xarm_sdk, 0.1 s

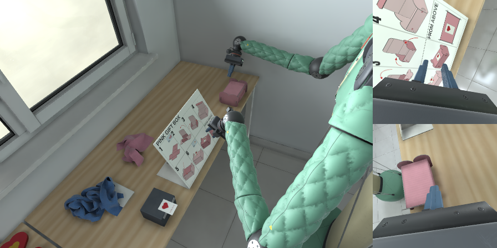R 807 -344 877, -2 64 -77, 100 3 0, 0. L 617 172 907, 62 -10 -78, -79 -13 -60, 34. Base. Camera 156 858 1802, 48 -53 -70, -80 -59 -10
right.set_servo_cartesian([806.8, -344.2, 877.4, -180.0, -40.0, 91.9])
right.set_gripper_position(0)
left.set_servo_cartesian([616.8, 172.5, 907.3, -142.4, -9.0, -87.4])
left.set_gripper_position(263)
base.move(0.0, 0.0, 0.0)

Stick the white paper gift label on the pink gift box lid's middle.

right.set_servo_cartesian([802.2, -343.8, 881.2, -179.9, -39.9, 88.9])
right.set_gripper_position(1)
left.set_servo_cartesian([608.7, 229.9, 904.5, -137.8, -8.4, -87.6])
base.move(0.0, 0.1, 0.0)
